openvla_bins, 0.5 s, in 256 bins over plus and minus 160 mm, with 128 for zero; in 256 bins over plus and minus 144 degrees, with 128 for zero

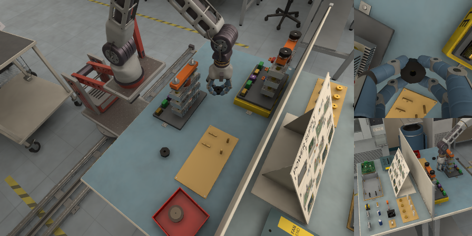R 184 -126 877, 9 57 82, 99 1 -11, 13, tips 19 -14 145, 18 15 145, -18 14 145, -18 -15 145. Camera 766, -8 -57 -82

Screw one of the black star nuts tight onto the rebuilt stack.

102 72 59 123 97 84 0 128 126 129 128 133 131 128 132 131 128 124 131
